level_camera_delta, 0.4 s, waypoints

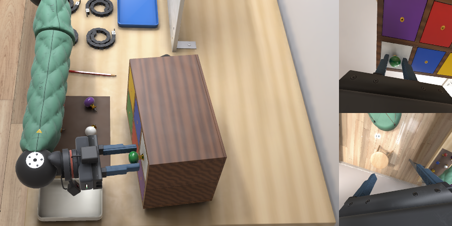R -581 822 759, 0 100 0, 79 0 61, 110. L 27 1058 665, 98 0 18, -18 -6 98, 36. Camera 1222, 8 80 60, 99 -10 0

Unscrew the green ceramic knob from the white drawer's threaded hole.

R499500500500500500500 L499500499609500520500
